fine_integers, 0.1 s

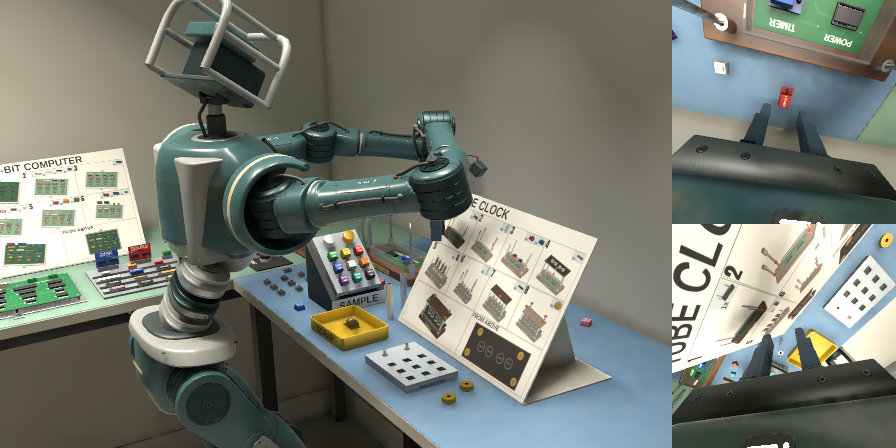R 382 -233 1007, 0 0 -100, -69 -73 0, 32. L 632 114 869, 0 1 -100, 1 100 1, 37. Base. Camera -531 -1579 1512, 44 85 -28, 88 -47 -5
38200,-23302,100686,29170,-11625,-62,3171,63216,11435,86939,-188,-31396,-158,3669,0,0,0

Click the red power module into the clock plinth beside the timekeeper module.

38206,-23304,100684,29169,-11626,-63,3171,63218,11435,86839,-193,-31383,-154,3169,16,13,1
